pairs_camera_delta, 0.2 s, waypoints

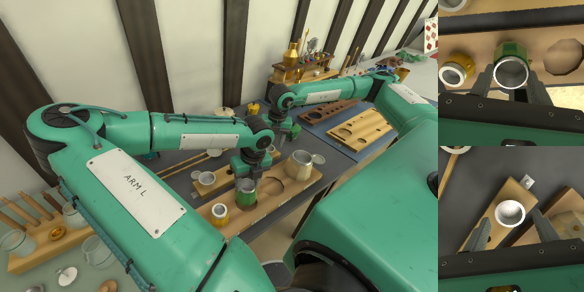R 212 -14 804, -1 74 67, 98 12 -12, 68. L 91 122 626, -1 74 67, 95 -20 24, 54. Base. Camera 619, 0 -74 -68

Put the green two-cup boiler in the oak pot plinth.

R: position x=-2 y=+1 z=-1 | L: position x=-2 y=+0 z=-1 grip=-10 | base forward=+0 left=+0 turn_left=+0.0
